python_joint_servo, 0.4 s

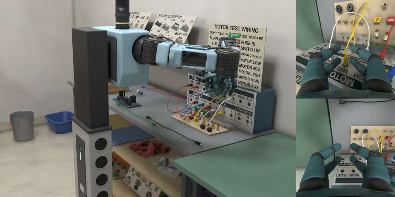R joints 82 56 -80 109 87 -95 -38, 459 -228 1019, 0 0 -100, -1 100 0, 20, tips 18 -18 131, 19 18 131, -19 18 131, -19 -18 131. L joints 80 7 -86 59 96 -68 -41, 559 -69 966, 1 -40 -92, -1 92 -40, 20, tips 18 18 131, 19 -18 131, -19 -19 131, -19 19 131. Torso joints 746. Base. Camera -654 -1401 1437, 50 82 -27, 86 -51 1
right.servo_j([1.434, 0.978, -1.390, 1.897, 1.513, -1.656, -0.668])
right.gripper.move(0.020)
right.move_thumb(0.018, -0.018, 0.131)
right.move_index(0.019, 0.018, 0.131)
right.move_middle(-0.019, 0.018, 0.131)
right.move_ring(-0.019, -0.018, 0.131)
left.servo_j([1.403, 0.123, -1.509, 1.022, 1.669, -1.190, -0.714])
left.gripper.move(0.020)
left.move_thumb(0.018, 0.018, 0.131)
left.move_index(0.019, -0.018, 0.131)
left.move_middle(-0.019, -0.019, 0.131)
left.move_ring(-0.019, 0.019, 0.131)
torso.move(0.746)
base.move(0.000, 0.000, 0.000)

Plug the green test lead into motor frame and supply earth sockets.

right.servo_j([1.385, 0.971, -1.405, 2.052, 1.479, -1.628, -0.194])
right.gripper.move(0.021)
right.move_thumb(0.018, -0.019, 0.131)
left.servo_j([1.552, 0.383, -1.555, 1.592, 1.659, -1.274, 0.007])
left.move_thumb(0.018, 0.019, 0.131)
left.move_ring(-0.019, 0.018, 0.131)
